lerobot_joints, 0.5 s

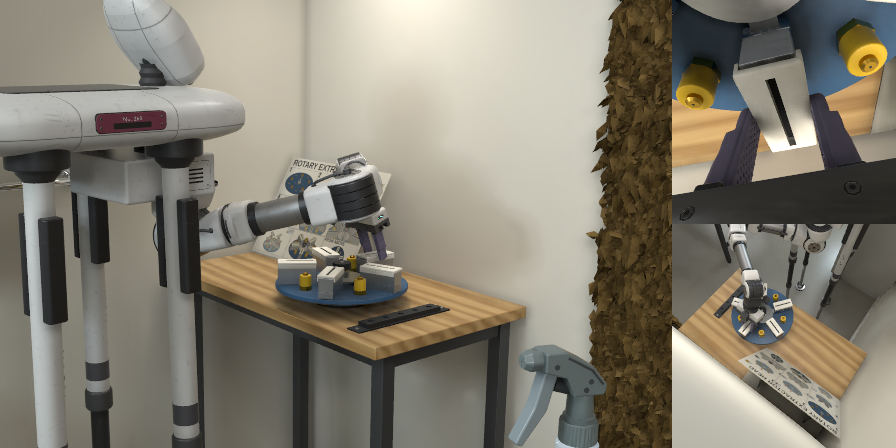R joints 65 105 -84 114 -91 78 57, 753 -57 101, 34 -4 -94, 9 100 -1, 40. Torso joints 591. Base. Camera -824 -1472 595, 70 69 -20, 70 -71 1
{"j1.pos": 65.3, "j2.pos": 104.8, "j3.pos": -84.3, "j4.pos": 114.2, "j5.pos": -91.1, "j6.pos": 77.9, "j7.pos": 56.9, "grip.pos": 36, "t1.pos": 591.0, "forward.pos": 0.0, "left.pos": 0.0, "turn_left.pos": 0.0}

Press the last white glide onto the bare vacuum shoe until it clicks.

{"j1.pos": 65.0, "j2.pos": 103.9, "j3.pos": -85.9, "j4.pos": 114.6, "j5.pos": -92.8, "j6.pos": 76.9, "j7.pos": 57.4, "grip.pos": 1, "t1.pos": 590.8, "forward.pos": -0.1, "left.pos": 0.0, "turn_left.pos": 0.0}
